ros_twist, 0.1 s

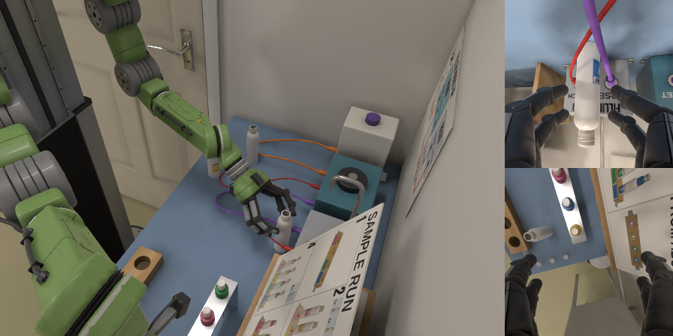R 539 -417 276, 5 3 -100, 97 -22 4, 126, tips 18 -74 147, 18 74 147, -18 74 147, -18 -74 147. L 555 51 94, 80 -21 -56, 26 97 0, 52, tips 19 34 146, 18 -34 146, -18 -34 146, -18 34 146. Base. Camera 710 -512 867, -27 65 -71, 91 41 3

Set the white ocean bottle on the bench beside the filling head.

right_twist: {linear: {x: 0.000, y: 0.000, z: 0.000}, angular: {x: 0.00, y: 0.00, z: 0.00}}
right_gripper: {position: 0.126}
right_thumb: {thumb_x: 0.000, thumb_y: 0.000, thumb_z: 0.000}
right_index: {index_x: 0.000, index_y: 0.000, index_z: 0.000}
right_middle: {middle_x: 0.000, middle_y: 0.000, middle_z: 0.000}
right_ring: {ring_x: 0.000, ring_y: 0.000, ring_z: 0.000}
left_twist: {linear: {x: -0.086, y: 0.014, z: 0.075}, angular: {x: 0.00, y: 0.00, z: 0.00}}
left_gripper: {position: 0.052}
left_thumb: {thumb_x: 0.000, thumb_y: 0.000, thumb_z: 0.000}
left_index: {index_x: 0.000, index_y: 0.000, index_z: 0.000}
left_middle: {middle_x: 0.000, middle_y: 0.000, middle_z: 0.000}
left_ring: {ring_x: 0.000, ring_y: 0.000, ring_z: 0.000}
cmd_vel: {linear: {x: 0.000, y: 0.000}, angular: {z: 0.00}}
